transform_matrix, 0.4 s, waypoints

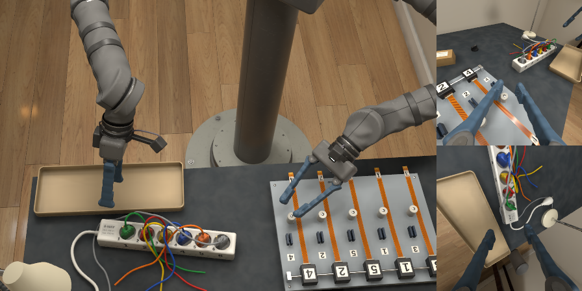R 714 6 147, 38 6 -92, 82 44 37, 69. L 492 351 85, 82 -24 -51, -29 -96 -3, 29. Camera 1077 498 1248, -45 -28 -85, -55 83 3
right matrix: -0.428 0.819 0.382 0.714 0.896 0.439 0.061 0.006 -0.118 0.369 -0.922 0.147; gripper: 0.069
left matrix: 0.484 -0.292 0.825 0.492 -0.174 -0.956 -0.236 0.351 0.858 -0.029 -0.514 0.085; gripper: 0.029

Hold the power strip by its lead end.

done
